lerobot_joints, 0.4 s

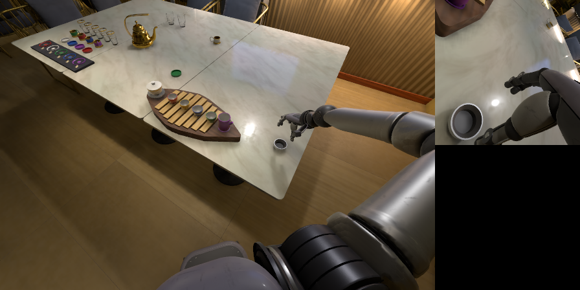R joints 146 67 -2 91 -55 -17 -16, 491 -421 114, 0 1 -100, 99 10 0, 76, tips 12 -5 105, 20 83 105, 5 84 105, -9 34 56. Torso joints 760. Base. Head -15 55. Camera 120 -21 672, 55 -15 -82, -26 -97 0
{"j1.pos": 146.0, "j2.pos": 66.9, "j3.pos": -2.2, "j4.pos": 91.0, "j5.pos": -54.6, "j6.pos": -17.1, "j7.pos": -16.3, "grip.pos": 95, "thumb_x.pos": 12.4, "thumb_y.pos": -5.3, "thumb_z.pos": 104.8, "index_x.pos": 19.6, "index_y.pos": 83.5, "index_z.pos": 105.4, "middle_x.pos": 4.9, "middle_y.pos": 84.0, "middle_z.pos": 105.1, "ring_x.pos": -8.8, "ring_y.pos": 33.8, "ring_z.pos": 55.6, "t1.pos": 759.5, "forward.pos": 0.0, "left.pos": 0.0, "turn_left.pos": 0.0, "pan.pos": -15.0, "tilt.pos": 54.9}

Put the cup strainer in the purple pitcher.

{"j1.pos": 123.6, "j2.pos": 69.1, "j3.pos": 12.7, "j4.pos": 85.4, "j5.pos": -52.0, "j6.pos": -10.6, "j7.pos": -21.6, "grip.pos": 94, "thumb_x.pos": 12.4, "thumb_y.pos": -4.6, "thumb_z.pos": 104.8, "index_x.pos": 19.5, "index_y.pos": 82.9, "index_z.pos": 105.4, "middle_x.pos": 4.9, "middle_y.pos": 84.2, "middle_z.pos": 105.1, "ring_x.pos": -8.8, "ring_y.pos": 33.8, "ring_z.pos": 55.6, "t1.pos": 759.6, "forward.pos": 0.0, "left.pos": 0.0, "turn_left.pos": 0.0, "pan.pos": -15.0, "tilt.pos": 54.9}
